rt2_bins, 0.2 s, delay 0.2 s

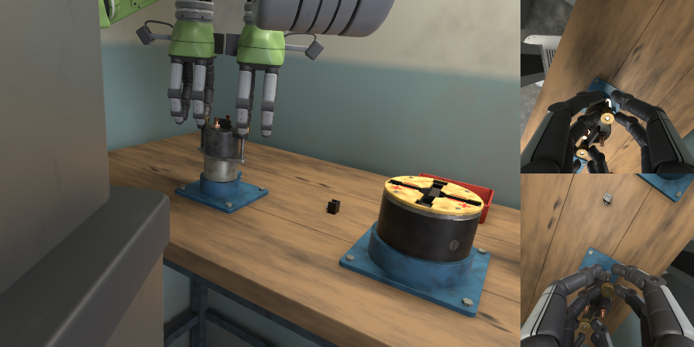R 438 -123 134, 0 1 -100, -100 -1 0, 11, tips 18 -14 146, 18 13 146, -18 17 147, -18 -17 147. L 479 -12 133, 0 0 -100, 100 1 0, 11, tips 19 12 146, 18 -14 146, -18 -17 147, -18 19 147. Camera -175 -173 274, 94 6 -34, 9 -99 7

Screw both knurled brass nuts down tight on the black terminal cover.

0 127 128 128 128 128 117 255 128 122 133 128 136 136 128 133 135 128 122 135 129 128 128 128 128 114 255 128 116 120 128 143 116 128 144 115 128 112 116
